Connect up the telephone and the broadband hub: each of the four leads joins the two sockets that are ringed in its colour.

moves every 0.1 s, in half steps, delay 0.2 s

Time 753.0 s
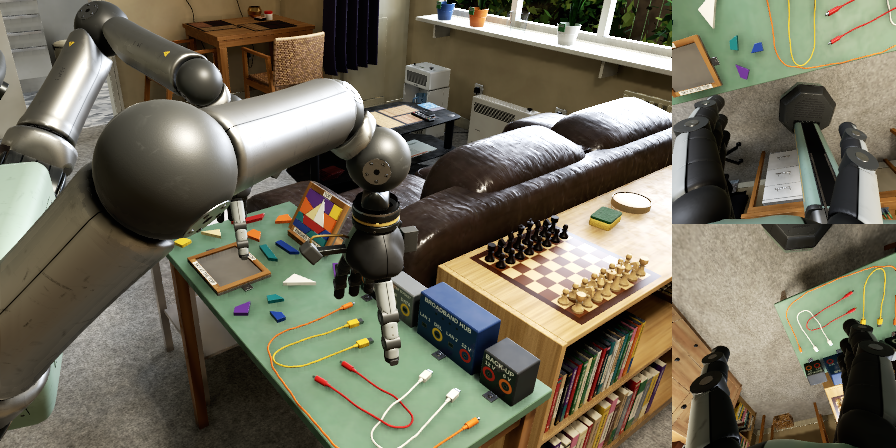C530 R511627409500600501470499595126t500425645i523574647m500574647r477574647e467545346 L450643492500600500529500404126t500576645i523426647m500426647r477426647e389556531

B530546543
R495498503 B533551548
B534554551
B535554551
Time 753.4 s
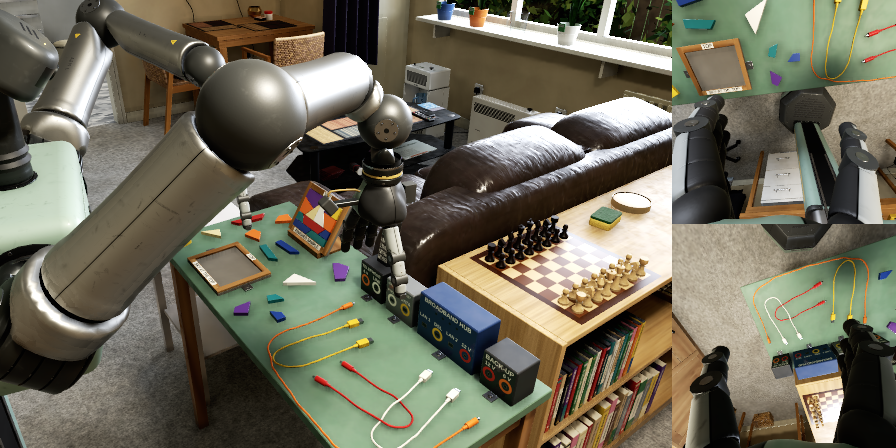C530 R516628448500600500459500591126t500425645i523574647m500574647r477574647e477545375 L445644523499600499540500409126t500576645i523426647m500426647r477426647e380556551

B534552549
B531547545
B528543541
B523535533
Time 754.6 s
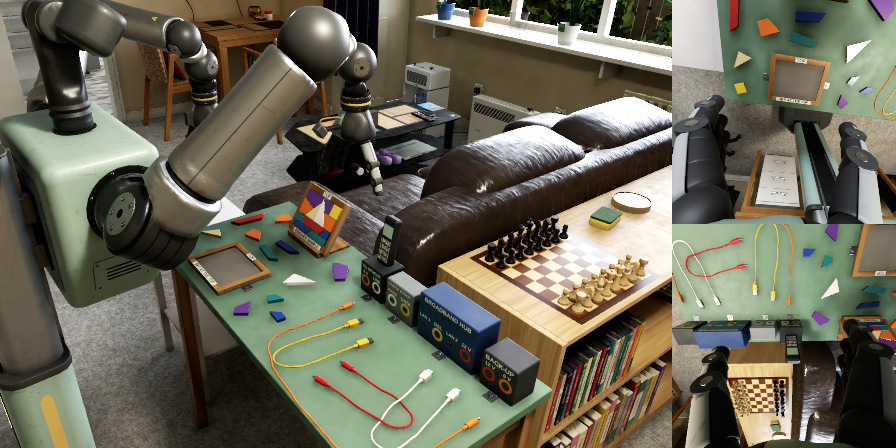C530 R508627524500600501438499578126t500425645i523574647m500574647r477574647e490545450 L422643580500600500561500421126t500576645i523426647m500426647r477426647e350555595

hold
hold
hold
hold
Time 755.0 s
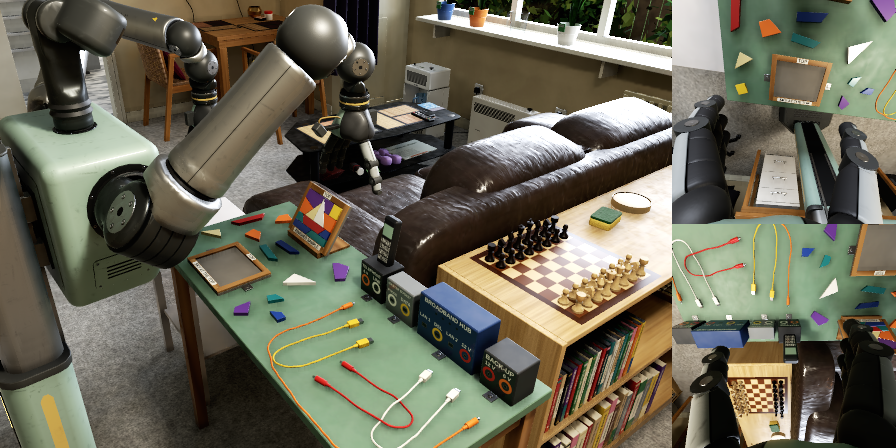C530 R508628526500600500438500578126t500425645i523574647m500574647r477574647e489545451 L421644582500600499562499421126t500576645i523426647m500426647r477426647e349556595

hold
Ri500506498r500506498
Ri500516492r500516492
Ri500516491r500516491
Ri500523485r500523485
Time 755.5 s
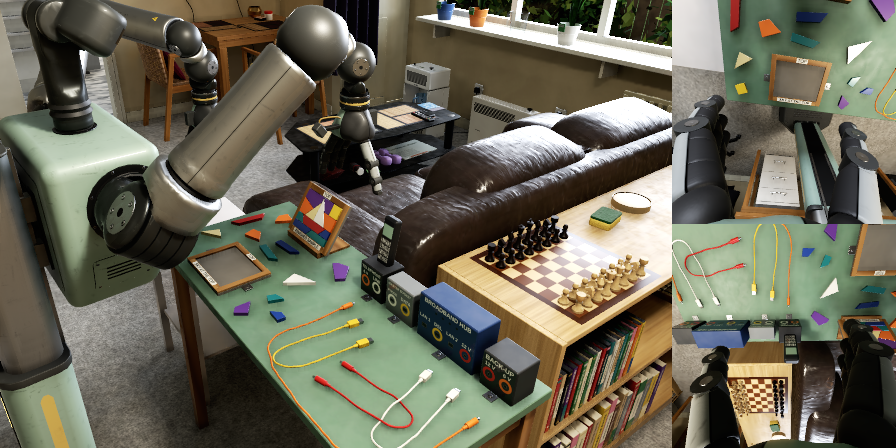C530 R508628526500600500438500578126t500425645i523574647m500574647r477574647e490545451 L421643582500600499562500421126t500576645i523426647m500426647r477426647e350556595

Ri500516489r500516489
Ri500512491r500512491
hold
hold
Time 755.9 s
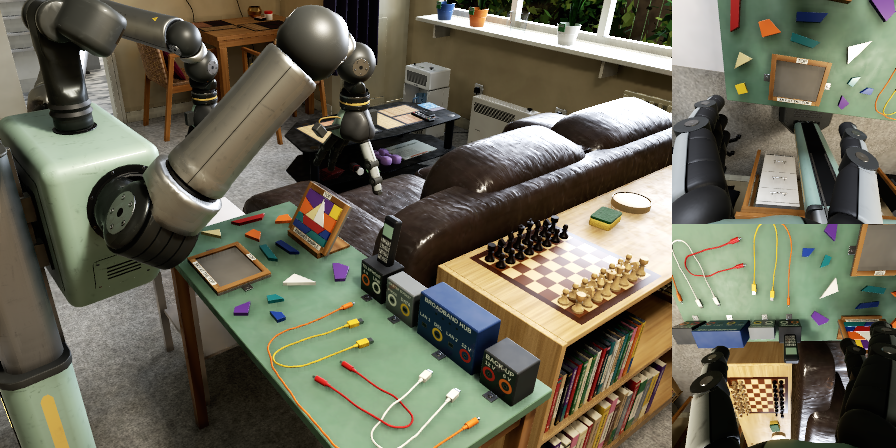C530 R508628526500600500438500578126t500424645i523598633m500574647r477598633e490545451 L421643582500600499562500421126t500576645i523426647m500426647r477426647e350556595

R497520497t500502500m500498500
R494546498502502501500t500506500m500495500
R494572498503502503500t500509500m500492500
R494590500503502503500t500510500m500490500
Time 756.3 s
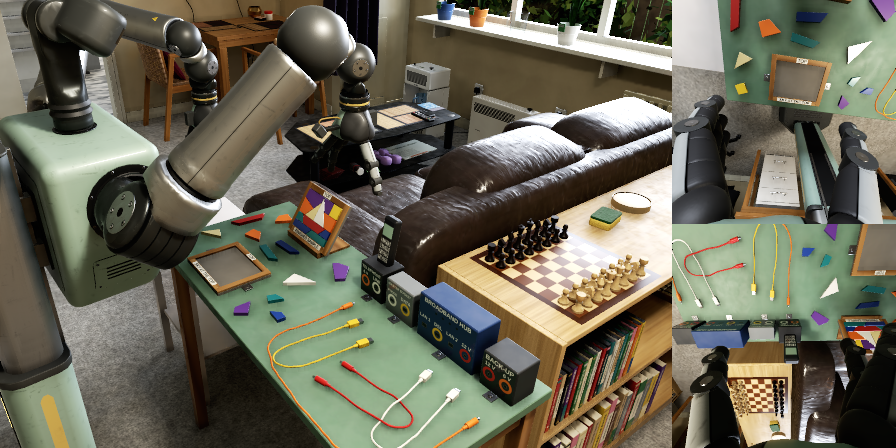C530 R508629526500600500438500578126t500425645i523603629m500573647r477603629e490546451 L421643582500600499562500421126t500576645i523426647m500426647r477426647e350556595

R492600500503504503500t500510500m500489500e538550505
R492598500505504504500t500509500m500489500e534548506
R490600499t500507499m500489499
R492598500506502502500t500506499m500489499
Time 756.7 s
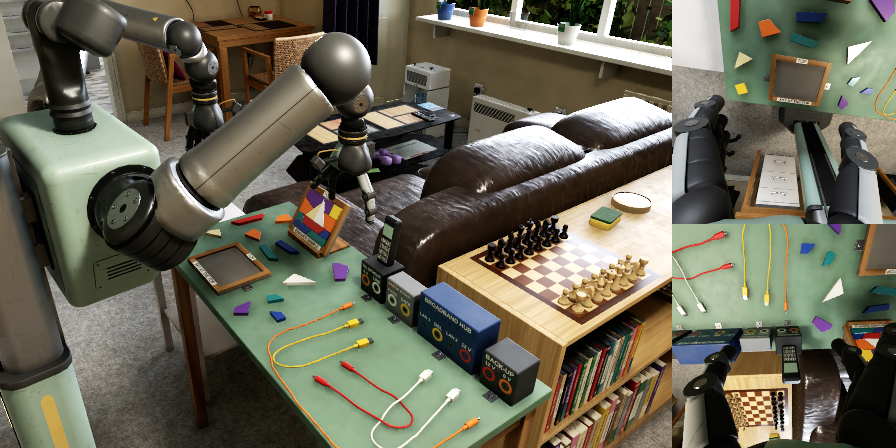C530 R507645526498600502439498579112t500434645i523603629m500564647r477603629e498555451 L422643582500600499562500421126t500576645i523426647m500426647r477426647e349556595

R492600500506504502500t500506500m500489500
R492598498506504502500t500507500m500489496
R490600499503502503500t500508500m500489492e532574511
R492596500503502503500t500509500m500489488
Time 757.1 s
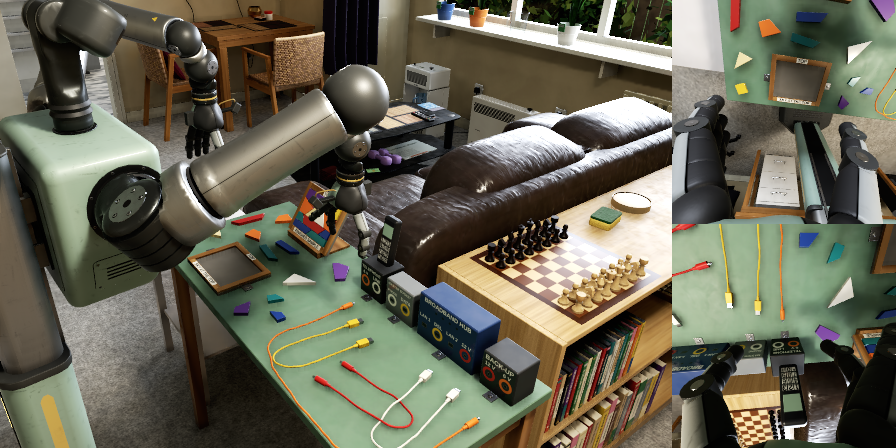C530 R505670527496600505442493581088t500443645i523603629m500549646r477603629e505567453 L421643582500600499562500421126t500576645i523426647m500426647r477426647e349556595

R492598500506504502500t500509498m500490488
R492592500506504502500t500509495m500490492
R494572498t500509492m500489496
R494550498502502501500t500509489m500490498
